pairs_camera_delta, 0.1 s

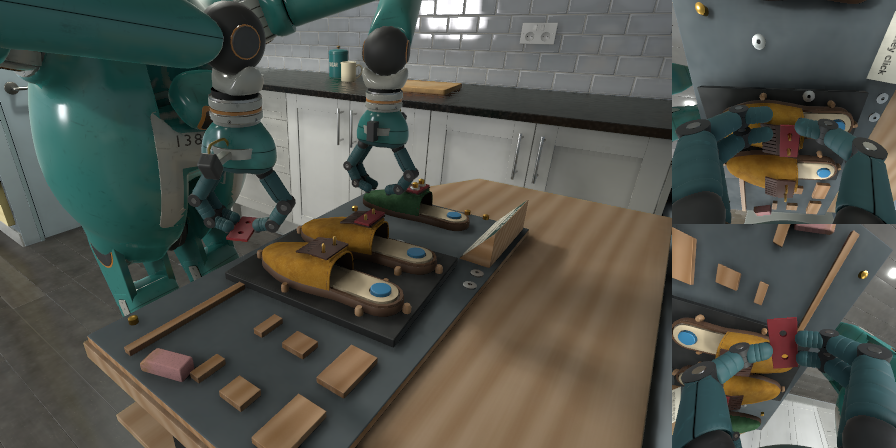R -121 8 566, -4 87 49, -98 -12 14, 22, tips 0 -20 129, 12 19 130, -12 19 130. L 78 -56 761, 0 90 43, 83 24 -51, 21, tips 0 20 130, 12 -19 131, -12 -19 130. Base. Camera 1192, 0 -90 -43

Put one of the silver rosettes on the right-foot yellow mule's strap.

R: position x=+41 y=-14 z=+15 rotation rx=-1.6 ry=+8.9 rz=+3.5 grip=-4 thumb thumb_x=+0 thumb_y=+2 thumb_z=-1 index index_x=+0 index_y=-1 index_z=+0 middle middle_x=+0 middle_y=-2 middle_z=-1 | L: position x=+5 y=+2 z=+45 rotation rx=+0.4 ry=+0.1 rz=-0.3 grip=+1 thumb thumb_x=+0 thumb_y=+1 thumb_z=+0 index index_x=+0 index_y=-1 index_z=+0 middle middle_x=+0 middle_y=-1 middle_z=+0 | base forward=+0 left=+0 turn_left=+0.0
